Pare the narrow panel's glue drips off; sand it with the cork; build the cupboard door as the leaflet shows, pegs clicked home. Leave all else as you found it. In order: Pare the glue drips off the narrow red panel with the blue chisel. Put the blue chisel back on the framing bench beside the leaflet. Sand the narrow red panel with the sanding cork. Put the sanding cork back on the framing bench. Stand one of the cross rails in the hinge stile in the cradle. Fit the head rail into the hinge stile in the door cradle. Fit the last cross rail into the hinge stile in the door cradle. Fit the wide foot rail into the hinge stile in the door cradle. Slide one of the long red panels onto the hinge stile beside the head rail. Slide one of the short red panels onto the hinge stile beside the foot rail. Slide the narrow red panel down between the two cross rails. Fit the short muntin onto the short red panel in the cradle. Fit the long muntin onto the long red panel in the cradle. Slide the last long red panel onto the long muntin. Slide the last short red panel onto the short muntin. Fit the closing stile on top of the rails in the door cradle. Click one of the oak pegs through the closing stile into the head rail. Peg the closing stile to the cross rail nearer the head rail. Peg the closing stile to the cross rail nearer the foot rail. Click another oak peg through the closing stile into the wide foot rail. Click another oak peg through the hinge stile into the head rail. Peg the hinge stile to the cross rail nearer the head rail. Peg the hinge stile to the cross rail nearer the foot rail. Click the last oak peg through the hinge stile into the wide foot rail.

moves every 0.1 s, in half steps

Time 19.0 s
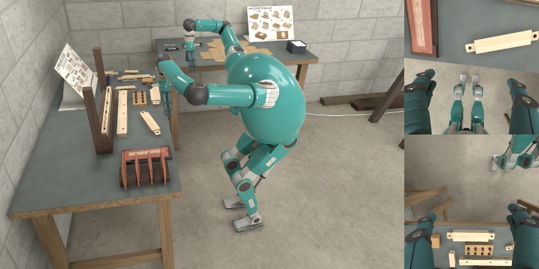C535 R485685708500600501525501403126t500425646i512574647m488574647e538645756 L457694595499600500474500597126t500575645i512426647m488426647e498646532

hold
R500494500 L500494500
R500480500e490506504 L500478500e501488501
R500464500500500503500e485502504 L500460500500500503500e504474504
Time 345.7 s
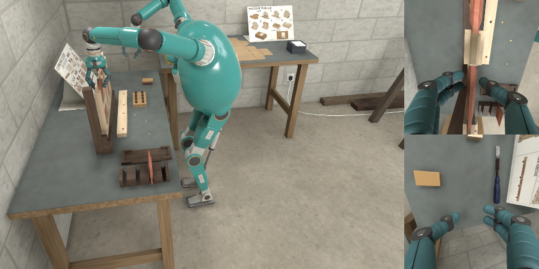C535 R384690752472596494406472480042t500470645i512529647m488529647e453609803 L381664589498600498598503520028t500523645i512478647m488478647e451601559

hold
hold
L500490500
L500470500
L504452501
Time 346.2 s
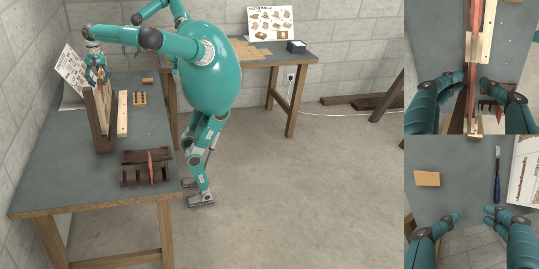C535 R384690752472596494406472480042t500470645i512529647m488529647e453609803 L381659589498600498598503520028t500523645i512478647m488478647e451600559

L516442504
L541442506
L574454513e553474477
L589478500e569484464
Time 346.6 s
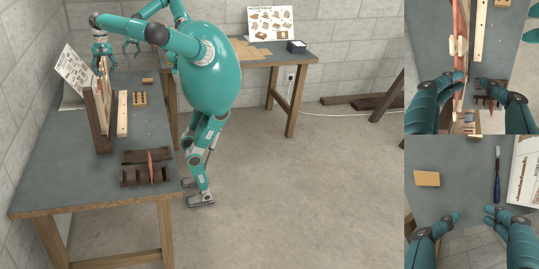C535 R384690753472596494406472480042t500470645i512529647m488529647e453609803 L393648591497600498598503519028t500523645i512478647m488478647e458595557

L587504473e576502454
L571528447e570518454
L555544428503500497500
L550554420
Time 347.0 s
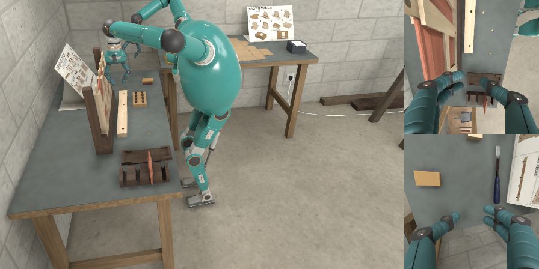C535 R384690752472596494406472480042t500470645i512529647m488529647e453609803 L408655578498600499598502520028t500523645i512478647m488478647e475598546

L547552420
L550552420
L548552421
L547552420500500497500
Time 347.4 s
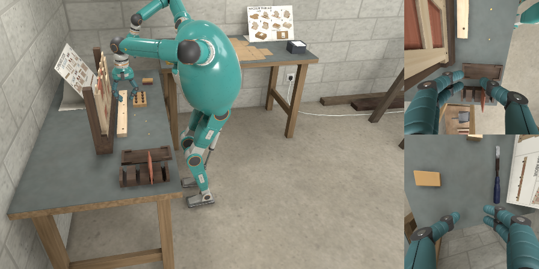C535 R384690752472596494406471480042t500470645i512529647m488529647e453609803 L419667560498600499598502520028t500523645i512478647m488478647e490606539

L547552420
L547552420
L547552420
L547550420
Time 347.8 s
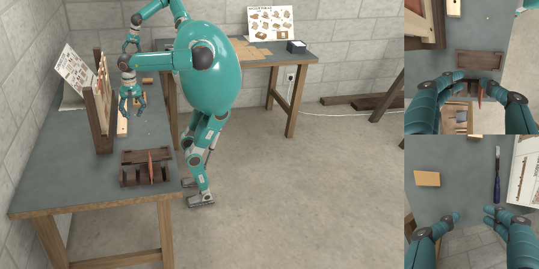C535 R384690752472596494406472480042t500470645i512529647m488529647e453609803 L429679542499600499598501520028t500523645i512478647m488478647e502611537

L548552419
L547554420500500500500
L548552421
L547550423
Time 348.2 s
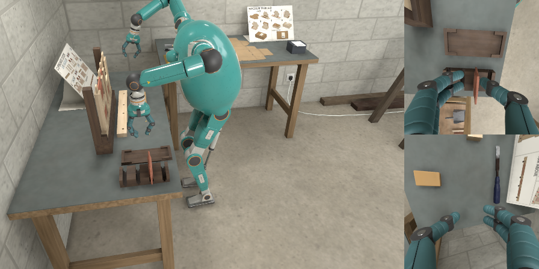C535 R384690752472596494406472480042t500470645i512529647m488529647e453609803 L440691524500600500598500520028t500523645i512478647m488478647e511613537

L544550426500500500500
L537542436
L526530453
L517518474
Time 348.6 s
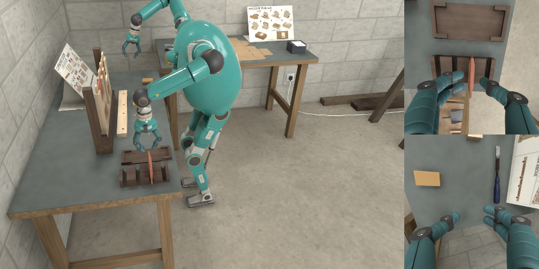C535 R384690752472596494406472480042t500470645i512529647m488529647e453609803 L447699511500600500598500519028t500523645i512478647m488478647e512614537

L507508490
hold
hold
L499514496t500501500
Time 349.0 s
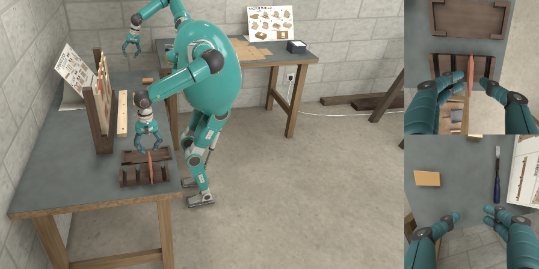C535 R384690753472596494406472480042t500470645i512529647m488529647e453609803 L447700511500600500598500519028t500523645i512478647m488478647e512614537

L498528493497502500500t500497499i500503499m500503499
L499534496t500499500i500502500m500502500
L499536499500500500500t500497499i500503499m500503499
L500538500t500493498i500506498m500506498
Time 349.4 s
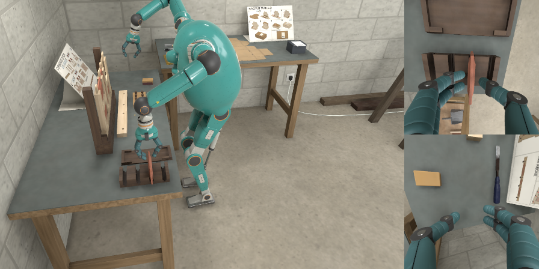C535 R384690752472596494406472480042t500470645i512529647m488529647e453609803 L447708510500600499598500519023t500521644i512481646m488481646e509615536

L500536500t500500501i500501500m500501500
L500532500t500498500i500502500m500502500
L500528500t500504502i500497502m500497502
L501516499i500497501m500497501
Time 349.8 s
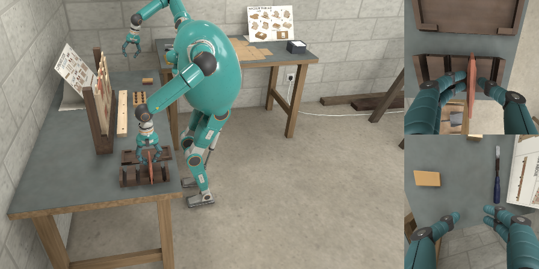C535 R384690752472596494406472480042t500470645i512529647m488529647e453609803 L447714510500600499598500519022t500520645i512481646m488482646e505616536

L500506500
Lt500501500
hold
Lt500495500i500505500m500504500
Lm500505500
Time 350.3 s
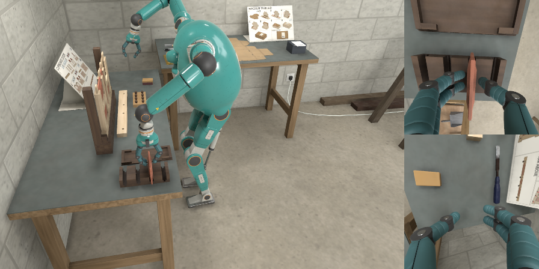C535 R384690752472596494406472480042t500470645i512529647m488529647e453609803 L447715510500600499598500519021t500519646i512482647m488481647e505616536

Lt500495500i500505500m500505500
Lt500495500i500505500m500505500
Lt500495500i500505500m500505500
Lt500499500i500501500m500505500
Lt500490496i500508497m500508497
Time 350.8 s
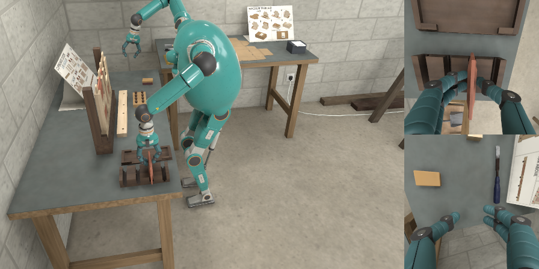C535 R384690753472596494406472480042t500470645i512529647m488529647e453609803 L447715510500600499598500519013t500516646i512485647m488486647e505616536

Lt500479490i500516493m500515493
Lt500471483i500522489m500521489
Lt500473484
Lt500472485i500522490m500522490
Lt500473485
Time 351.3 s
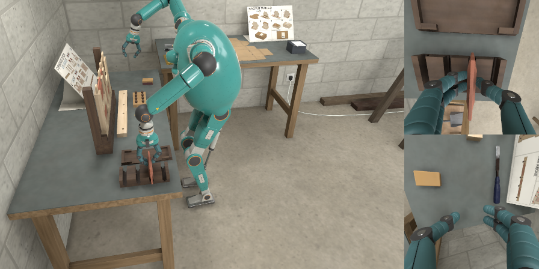C535 R384690752472596494406472480042t500470645i512529647m488529647e453609803 L447715510500600499598500519010t500513645i512487646m488487646e505616536

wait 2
L500496500
L500480500
L500462500
L500444500503498500500
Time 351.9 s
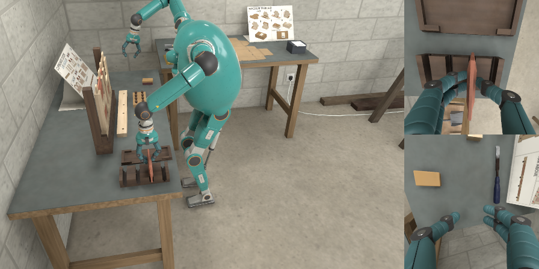C535 R384690752472596494406472480042t500470645i512529647m488529647e453609803 L447711510500600499598500519010t500513645i512487646m488487647e507615536

L499428499
L497414500
L493406507
L482412530
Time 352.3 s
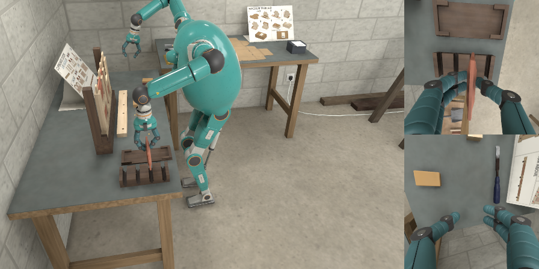C535 R384690752472596494406472480042t500470645i512529647m488529647e453609803 L446692510499600500598501520010t500513645i512487646m488487647e513613538

L468428553
L456444569
L452454579
L450458583
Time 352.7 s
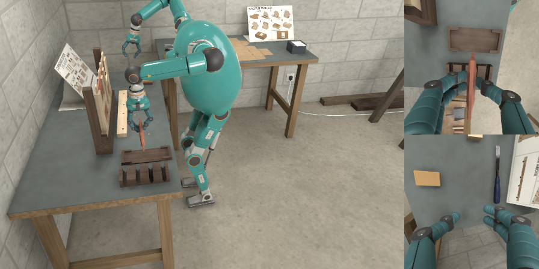C535 R384690752472596494406472480042t500470645i512529647m488529647e453609803 L438679525500600500598500520010t500513645i512487646m488487647e512612538

L450460583
L450460583
L452460581
L449458584e441486504
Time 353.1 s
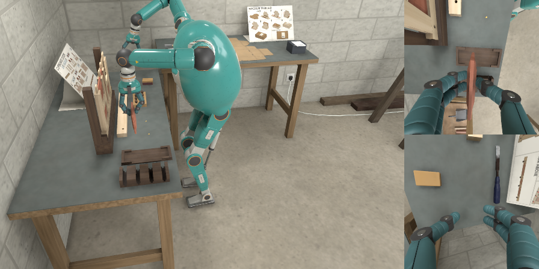C535 R384690752472596494406472480042t500470645i512529647m488529647e453609803 L427670543500600500598500520010t500513645i512487646m488487647e502611537

L450460583499500499500e436478508
L452458584
L453460586
L452460584
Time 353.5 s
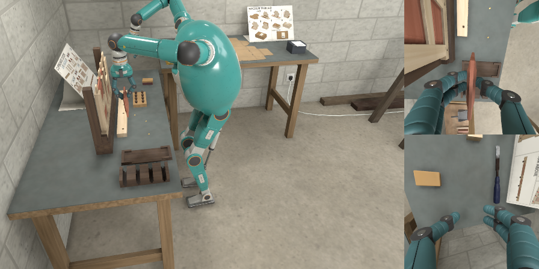C535 R384690752472596494406472480042t500470645i512529647m488529647e453609803 L416661562500600499598500520010t500513645i512487646m488487647e487606539

L453462583
L453462583
L453460586e433472535
L453462586e431470542
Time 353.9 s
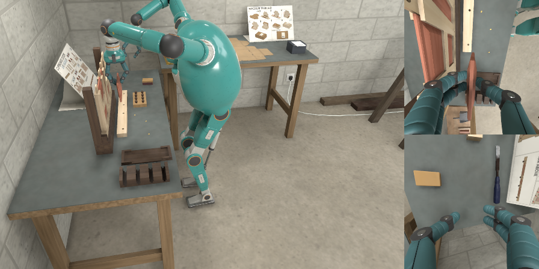C535 R384690752472596494406472480042t500470645i512529647m488529647e453609803 L406652581500600499598500520010t500513645i512487646m488487647e471601546

L456462586e434474545
L456462588e432478551
L456462588e434474559
L458466587e439474563
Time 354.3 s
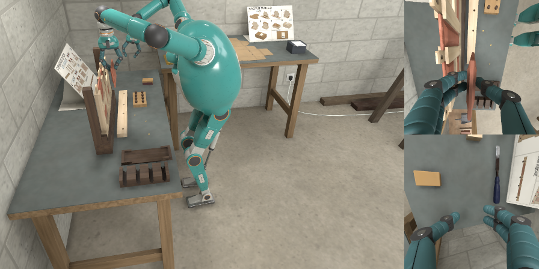C535 R384690752472596494406472480042t500470645i512529647m488529647e453609803 L396643600500600499598500520010t500513645i512487647m488487647e456595558

L458466590t500474486m500523489e443480565
L460464590501502501500e446480570
L462468591e449482576
L465470594e452484579
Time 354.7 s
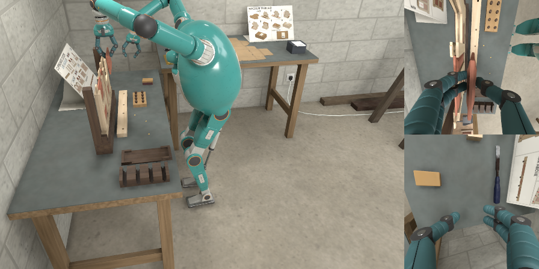C535 R384690752472596494406472480042t500470645i512529647m488529647e453609803 L389637618500600500598500519010t500513645i512487647m488487647e444591574

L468472594e458486584
L475474592500500500500e465486585
L480482587e470492580
L487488568
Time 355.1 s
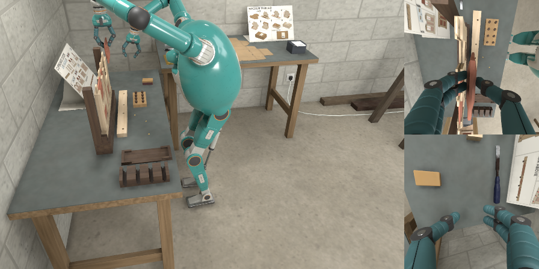C535 R384690753472596494406472480042t500470645i512529647m488529647e453609803 L382631641501600499598499519010t500513645i512487647m488487647e436588592

L494492547
L498496523
hold
hold
